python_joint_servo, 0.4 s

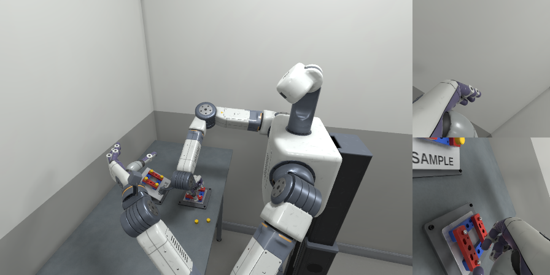R joints 95 0 -120 91 99 -104 151, 416 -51 53, -36 -15 -92, 33 -94 2, 15, tips 17 26 106, 18 68 108, 7 44 74, -10 41 65, -22 40 59. L joints 28 38 1 114 97 -44 57, 543 188 426, 3 -99 13, -99 -5 -14, 96, tips 15 12 123, 21 -106 124, 4 -106 125, -13 -107 122, -28 -104 102. Torso joints 773. Camera 204 693 784, 19 -86 -48, -97 -22 0
right.servo_j([1.663, -0.008, -2.095, 1.583, 1.736, -1.807, 2.632])
right.gripper.move(0.015)
right.move_thumb(0.017, 0.026, 0.106)
right.move_index(0.018, 0.068, 0.108)
right.move_middle(0.007, 0.044, 0.074)
right.move_ring(-0.010, 0.041, 0.065)
right.move_little(-0.022, 0.040, 0.059)
left.servo_j([0.494, 0.671, 0.024, 1.987, 1.699, -0.771, 1.000])
left.gripper.move(0.096)
left.move_thumb(0.015, 0.012, 0.123)
left.move_index(0.021, -0.106, 0.124)
left.move_middle(0.004, -0.106, 0.125)
left.move_ring(-0.013, -0.107, 0.122)
left.move_little(-0.028, -0.104, 0.102)
torso.move(0.773)

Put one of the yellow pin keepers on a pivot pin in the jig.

right.servo_j([1.644, -0.030, -2.045, 1.692, 1.567, -1.864, 2.494])
right.gripper.move(0.016)
right.move_index(0.018, 0.067, 0.108)
right.move_ring(-0.010, 0.040, 0.066)
right.move_little(-0.021, 0.039, 0.059)
left.servo_j([0.506, 0.677, 0.020, 1.986, 1.695, -0.771, 1.013])
torso.move(0.768)
